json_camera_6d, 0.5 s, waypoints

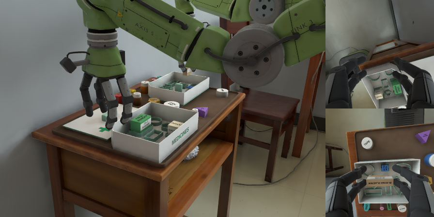R 111 -157 1167, 17 93 32, -53 36 -77, 58, tips 18 -37 147, 18 37 147, -18 39 147, -18 -39 147. L -122 13 701, -2 93 37, -65 -29 70, 64, tips 18 40 147, 18 -40 147, -18 -40 146, -18 40 146. Base. Camera 405, 2 -93 -37
{"right": {"position": [0.111, -0.157, 1.167], "rotation": [0.833, 0.039, -0.551, -0.526, 0.362, -0.769], "gripper": 0.058, "thumb": [0.018, -0.037, 0.147], "index": [0.018, 0.037, 0.147], "middle": [-0.018, 0.039, 0.147], "ring": [-0.018, -0.039, 0.147]}, "left": {"position": [-0.122, 0.013, 0.701], "rotation": [-0.756, 0.232, -0.612, -0.654, -0.295, 0.696], "gripper": 0.064, "thumb": [0.018, 0.040, 0.147], "index": [0.018, -0.040, 0.147], "middle": [-0.018, -0.040, 0.146], "ring": [-0.018, 0.040, 0.146]}, "base": [0.000, 0.000, 0.000]}

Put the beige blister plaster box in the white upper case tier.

{"right": {"position": [0.055, -0.140, 1.250], "rotation": [0.845, 0.045, -0.533, -0.497, 0.436, -0.751], "gripper": 0.058, "thumb": [0.018, -0.038, 0.147], "index": [0.018, 0.037, 0.147], "middle": [-0.018, 0.032, 0.146], "ring": [-0.018, -0.032, 0.146]}, "left": {"position": [-0.122, 0.014, 0.702], "rotation": [-0.756, 0.232, -0.611, -0.654, -0.293, 0.698], "gripper": 0.064, "thumb": [0.018, 0.040, 0.147], "index": [0.018, -0.040, 0.147], "middle": [-0.018, -0.040, 0.146], "ring": [-0.018, 0.040, 0.146]}, "base": [0.000, 0.000, 0.000]}
